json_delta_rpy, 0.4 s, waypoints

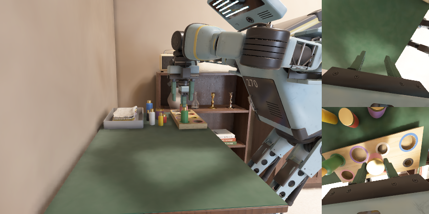R 410 -279 92, 0 0 -100, -1 -100 0, 47. L 498 153 212, 0 0 -100, -99 -10 0, 55. Base. Camera 643 916 338, -8 -98 -21, -100 8 0

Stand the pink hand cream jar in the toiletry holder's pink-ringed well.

{"right": {"position": {"x": -50.0, "y": 81.8, "z": -0.5}, "rotation": {"roll": 0.1, "pitch": 0.1, "yaw": 0.0}, "grip": 0.40}, "left": {"position": {"x": 0.0, "y": 0.1, "z": 0.2}}, "base": {"forward": 0.1, "left": -0.1, "turn_left": 0.0}}
